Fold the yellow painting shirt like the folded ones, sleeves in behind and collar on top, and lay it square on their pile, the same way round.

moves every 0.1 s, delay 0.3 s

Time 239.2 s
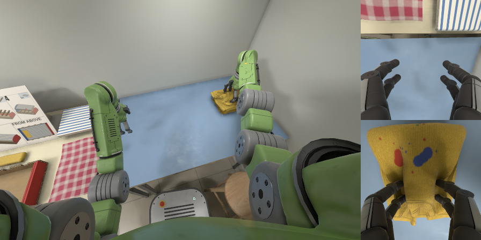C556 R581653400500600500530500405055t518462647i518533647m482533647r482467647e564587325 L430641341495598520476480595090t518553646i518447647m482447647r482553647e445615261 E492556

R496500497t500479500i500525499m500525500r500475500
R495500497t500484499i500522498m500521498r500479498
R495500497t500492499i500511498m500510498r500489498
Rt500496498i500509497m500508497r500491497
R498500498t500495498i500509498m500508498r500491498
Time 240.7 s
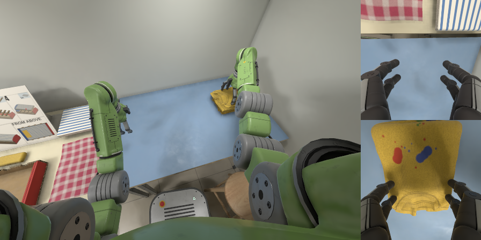C556 R578647399500600500530500405094t518445648i518555648m482553648r482445648e563585323 L430641341495598520476480595090t518553646i518447647m482447647r482553647e445615261 E492556

R499490498
hold
Ri500505499
hold
hold
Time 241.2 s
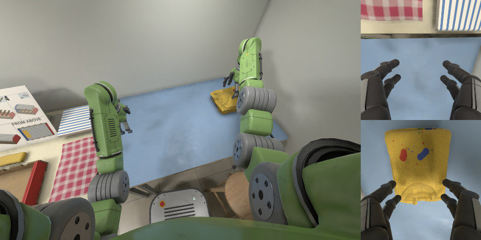C556 R578639398500600500530500405106t518438647i518560647m482559647r482440647e562582323 L430641341495598520476480595090t518553646i518447647m482447647r482553647e445615261 E492556

R500500499t500502500m500499500
R503505500t500503500i500499500r500501500
R506510501t500509501i500490501m500490501r500510501
R506516501t500502500i500498500m500498500r500501500
R505519500t500502500i500496500m500496500r500503500
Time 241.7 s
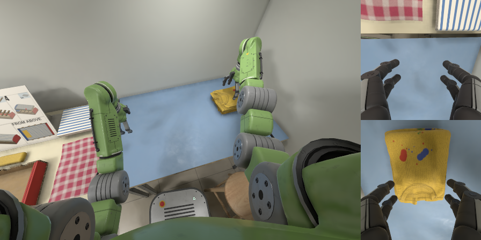C556 R578639399500600499530500405108t518438646i518562647m482562647r482438647e563582323 L430641341495598520476480595090t518553646i518447647m482447647r482553647e445615261 E492556

R504520499i500498499r500502499
R503518500t500502500
R503516500t500504501i500492501m500491501r500507501
R503512500t500513501i500480501m500479500r500519501
R503509499t500501500i500496500m500497500r500504500
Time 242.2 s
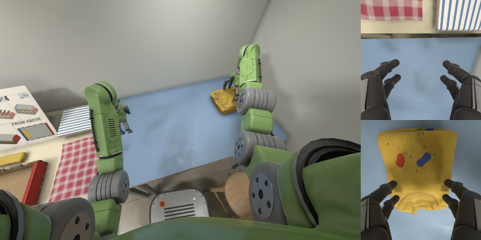C556 R581649399499600499530499405096t518444647i518555647m482556647r482444647e564586324 L429641341495598520476480595090t518553646i518447647m482447647r482553647e445615261 E492556

R503506499t500495499i500509499m500510499r500492499
R502503499t500491499i500515499m500515499r500486499
Rt500494499i500513499m500512499r500488499
Rt500496500i500509499m500508499r500492499
Rt500497500i500507499m500506499r500494499
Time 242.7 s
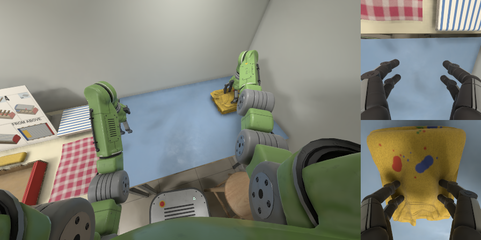C556 R583654400499600500530500405088t518446647i518551647m482551647r482449647e565587325 L430641341495598520476480595090t518553646i518447647m482447647r482553647e445615261 E492556

R499501499
Rt500499499
R501501498i500503499m500501500r500499499
R502501498i500501499
R503501499t500505501i500494501m500493501r500506501
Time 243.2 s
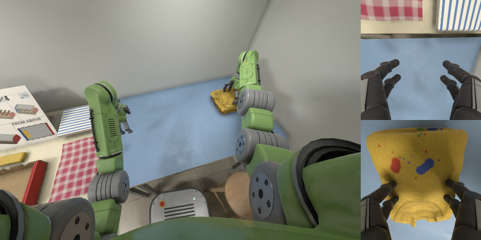C556 R583654401500600500530500405102t518442647i518560646m482560646r482440646e565587326 L430641341495598520476480595090t518553646i518447647m482447647r482553647e445615261 E492556

R504501499t500508501i500490502m500489502r500510502
R504501499t500505501i500493502m500492501r500508502
R504501499t500499500i500499500m500500501r500501500
R504501499t500495500i500504500m500505500r500496500
R504502499i500504499m500505499
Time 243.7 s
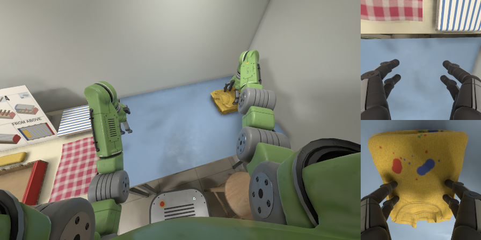C556 R584654401499600500530500405092t518447647i518554647m482554647r482445647e566586326 L430641341495598520476480595090t518553646i518447647m482447647r482553647e445615262 E492556

R504502499t500496500i500504500m500504499r500496500
R504501499t500496500i500505499m500505499r500496499
R503501499t500496499i500505499m500505499r500496499
Rt500497499r500496499
Ri500504500m500503500
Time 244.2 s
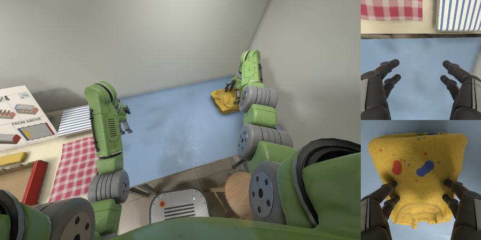C556 R586654402499600500530500405099t518442647i518557647m482557647r482443647e568584327 L430641341495598520476480595090t518553646i518447647m482447647r482553647e445615262 E492556

Rt501498500i500503500
R500496498r500498500
R500491498i500501500
R499484498
R497478497t500501500i500498500m500499500r500501500
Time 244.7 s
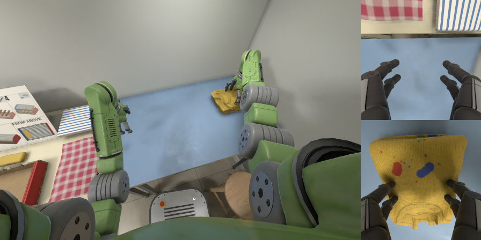C556 R586654402500600500530500405106t519439646i518561646m482561646r482439646e568584327 L430641341495598520476480595090t518553646i518447647m482447647r482553647e445615261 E492556

R493473496t499505501i500494501m500495501r500506501
R490472494t499510502i500487502m500487502r500514502
R488477494t500501500i500499500m500499500r500501500
R488485494500500500500i500504499
R492492496i500506499r500494499
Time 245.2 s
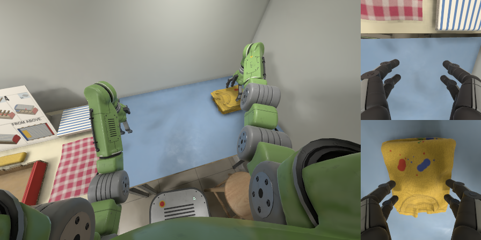C556 R584643401500600500530500405096t518443647i518556647m482556647r482444647e566581325 L429641341495598520476480595090t518553646i518447647m482447647r482553647e445615261 E492556

hold
Rt500499500
hold
Rt500498500i500501500m500502500r500498500
R498498497i500502500
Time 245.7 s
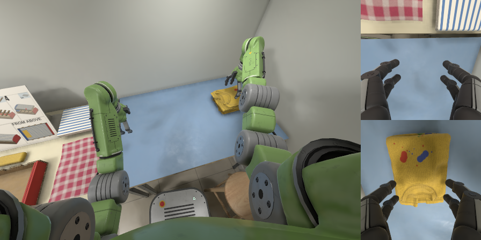C556 R581639400500600500530500405102t519441647i518559647m482559647r482441647e564580324 L430641341495598520476480595090t518553646i518447647m482447647r482553647e445615261 E492556

R496496497501502499500t500498500i500502500m500502500r500498500
R493494495502504499500t500498500i500503500m500503500r500497500e495508494
R491491494502506499500e494510492
R488489492503507499500t500497500i500503500m500503500r500497500
R485487491504509498500t500498500
R482486489504510498500t500497500i500504500m500504500r500496500
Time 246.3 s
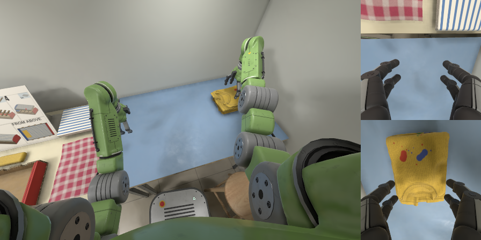C556 R580637399501600502527502404108t519438647i518562647m482562647r482438647e563583322 L430641341495598520476480595090t518553646i518447647m482447647r482553647e445615261 E492556

R481485488504511499500t500499500i500502500m500502500r500498500
R480486487504512499500t500497500i500503500m500504500r500496500
R479488486504513500500m500502500r500498500
R478491485503514500500t500496500i500504500m500503500r500497500
R479493485503514501500t500498500i500502500
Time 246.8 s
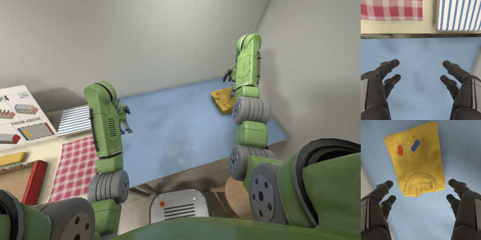C556 R572630394504600509509509401116t519434647i518566647m482566647r482434647e557589314 L430641341495598520476480595090t518553646i518447647m482447647r482553647e445615261 E492556

R479495485503513501500t500497500i500503500m500503500r500497500
R479495485503513502500
R478496484503514502500t500497500i500503500m500504500r500496500
R478496484503514503500
R479497483503513503500m500501500r500499500
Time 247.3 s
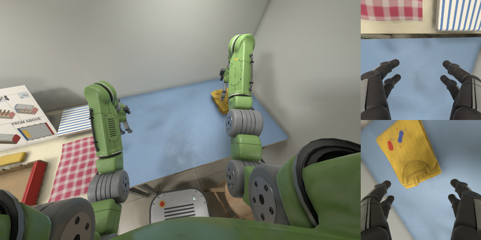C556 R561626387506599515485516402126t519429646i518571647m482571647r482429646e551594306 L430641341495598520476480595090t518553646i518447647m482447647r482553647e445615262 E492556

R480496483503513503500
R479497482503513504500
R479497482503514504500
R479498482503514504500e493505484
R479498481503514505500e493504482
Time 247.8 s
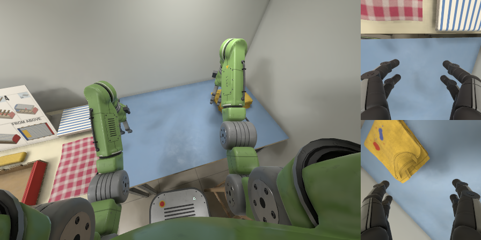C556 R550625379506598520461520410126t519426646i518574647m482574647r482426646e547600297 L430641341495598520476480595090t518553646i518447647m482447647r482553647e445615262 E492556

R478498480503513505500
R479498480503513506500
R480498481503513506500
R481499481502513506500
R482499482502512506500
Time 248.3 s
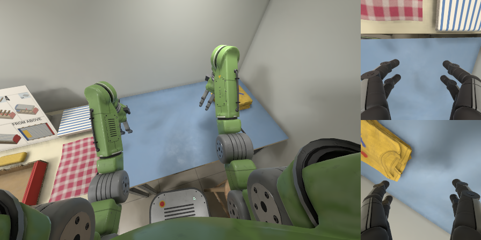C556 R538624370503597525438522425126t519426646i518574647m482574647r482426646e543604288 L430641341495598519476480595090t518553646i518447647m482447647r482553647e445615262 E492556

R484499484502510506500
R487500487502508505500
R490500489501507504500
R493500492500505503500
R495500494500503502500
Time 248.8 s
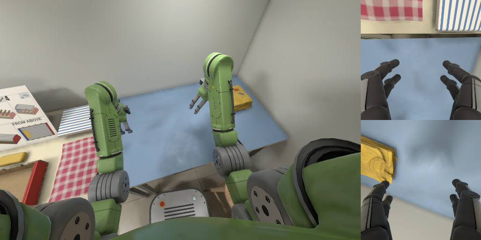C556 R529624361499596530421518441126t519426646i518574647m482574647r482426646e542609281 L430641341495598520476480595090t518553646i518447647m482447647r482553647e445615262 E492556

hold
hold
hold
hold
hold
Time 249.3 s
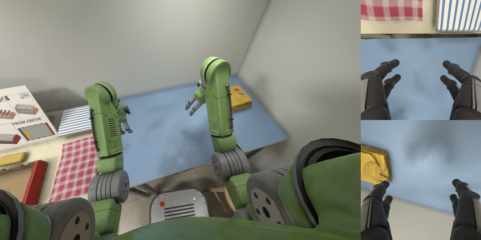C556 R526624359497595530417515446126t519426646i518574647m482574647r482426646e541611279 L430641341495598520476480595090t518553646i518447647m482447647r482553647e445615262 E492556

hold
hold
hold
hold
hold
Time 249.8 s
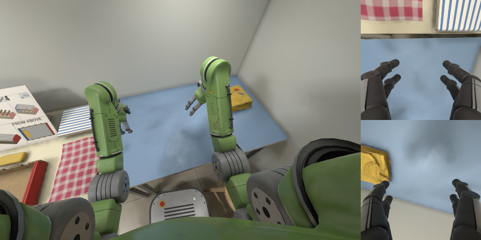C556 R526624359497595530417515446126t519426646i518574647m482574647r482426646e541610279 L430641341495598520476480595090t518553646i518447647m482447647r482553647e445615262 E492556

hold
hold
hold
hold
hold
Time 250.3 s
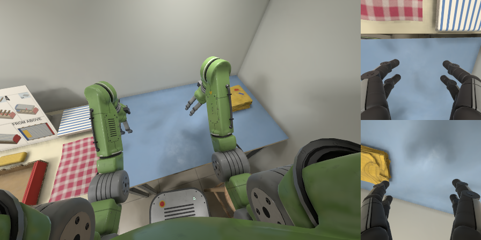C556 R526624359497595530417515446126t519426646i518574647m482574647r482426646e541610279 L430641341495598520476480595090t518553646i518447647m482447647r482553647e445615262 E492556

done
